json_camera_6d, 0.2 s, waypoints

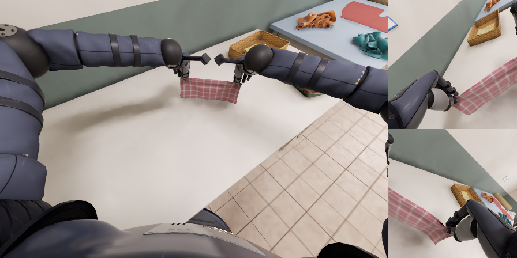R 177 -201 636, 2 42 91, 14 -90 41, 0, tips 15 37 125, 22 48 125, 6 48 125, -13 47 122, -27 49 109. L -35 -225 653, 2 41 91, -14 90 -41, 0, tips 14 -39 125, 22 -52 126, 2 -51 125, -13 -47 122, -27 -49 110. Base. Head 8 56. Camera 555, 0 -56 -83
{"right": {"position": [0.177, -0.201, 0.636], "rotation": [-0.990, -0.118, 0.081, 0.141, -0.902, 0.408], "gripper": 0.000, "thumb": [0.015, 0.037, 0.125], "index": [0.022, 0.048, 0.125], "middle": [0.006, 0.048, 0.125], "ring": [-0.013, 0.047, 0.122], "little": [-0.027, 0.049, 0.109]}, "left": {"position": [-0.035, -0.225, 0.653], "rotation": [0.990, 0.116, -0.076, -0.137, 0.903, -0.407], "gripper": 0.000, "thumb": [0.014, -0.039, 0.125], "index": [0.022, -0.052, 0.126], "middle": [0.002, -0.051, 0.125], "ring": [-0.013, -0.047, 0.122], "little": [-0.027, -0.049, 0.110]}, "base": [0.000, 0.000, 0.000], "head": [0.141, 0.976]}

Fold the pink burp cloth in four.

{"right": {"position": [0.175, -0.186, 0.645], "rotation": [-0.991, -0.113, 0.073, 0.133, -0.913, 0.386], "gripper": 0.000, "thumb": [0.020, 0.073, 0.106], "index": [0.018, 0.030, 0.116], "middle": [0.005, 0.038, 0.120], "ring": [-0.013, 0.047, 0.122], "little": [-0.027, 0.049, 0.109]}, "left": {"position": [-0.037, -0.211, 0.662], "rotation": [0.990, 0.113, -0.080, -0.135, 0.914, -0.382], "gripper": 0.000, "thumb": [0.019, -0.075, 0.107], "index": [0.018, -0.030, 0.116], "middle": [0.005, -0.041, 0.120], "ring": [-0.013, -0.047, 0.122], "little": [-0.027, -0.049, 0.110]}, "base": [0.000, 0.000, 0.000], "head": [0.141, 0.976]}
